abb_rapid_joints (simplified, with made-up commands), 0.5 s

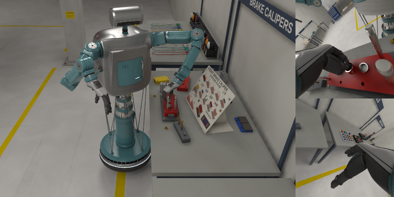R joints 73 47 -23 85 58 -96 4, 581 -388 318, 0 0 -100, 98 18 0, 96, tips 15 -12 123, 21 106 124, 4 106 125. L joints -66 131 39 117 126 -21 -61, 373 161 71, 0 -2 -100, 0 100 -2, 0, tips 17 -48 119, 23 -57 122, 6 -55 121. Torso joints 299. Base. Camera 1670 -778 1074, -73 44 -53, 51 86 1
T_ROB_R: MoveAbsJ [72.7,47.1,-23.2,84.8,57.8,-96.3,4.3], v10, fine, tool0;
T_ROB_R: g_MoveTo 96.0;
T_ROB_R: Set_thumb [15.0,-12.0,123.1];
T_ROB_R: Set_index [21.2,105.6,124.2];
T_ROB_R: Set_middle [4.0,106.3,125.3];
T_ROB_L: MoveAbsJ [-65.7,130.6,39.5,117.4,125.8,-21.4,-61.2], v10, fine, tool0;
T_ROB_L: g_MoveTo 0.0;
T_ROB_L: Set_thumb [16.7,-47.9,119.0];
T_ROB_L: Set_index [23.2,-57.3,122.0];
T_ROB_L: Set_middle [5.9,-54.8,121.4];
Set_torso [299.1];
Set_base [0.0,0.0,0.0];

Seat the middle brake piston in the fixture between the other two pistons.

T_ROB_R: MoveAbsJ [73.0,46.8,-23.5,84.4,57.6,-96.3,4.2], v10, fine, tool0;
T_ROB_L: MoveAbsJ [-67.4,131.5,38.0,115.4,126.5,-20.5,-63.6], v30, fine, tool0;
T_ROB_L: g_MoveTo 21.1;
T_ROB_L: Set_thumb [15.3,-30.0,124.7];
T_ROB_L: Set_index [24.4,-65.9,126.8];
T_ROB_L: Set_middle [6.4,-68.6,127.7];
Set_base [0.2,0.2,0.0];
